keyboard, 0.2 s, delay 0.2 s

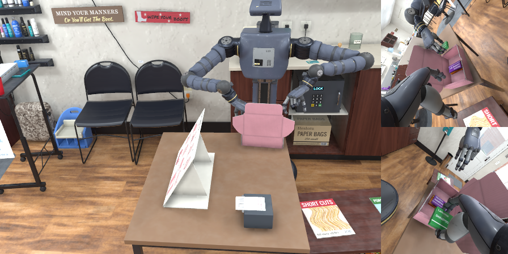R 230 911 1638, 0 100 0, 96 0 -27, 45, tips 15 14 124, 24 74 126, 6 75 125, -10 42 56, -22 42 51. L 494 857 1617, 2 97 -26, 100 0 9, 87, tips 15 5 125, 23 -97 126, 6 -97 125, -10 -40 66, -21 -39 60. Base. Camera 1828, -3 49 87, 100 6 0

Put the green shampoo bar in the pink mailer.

R> d36 f21 s10 x14
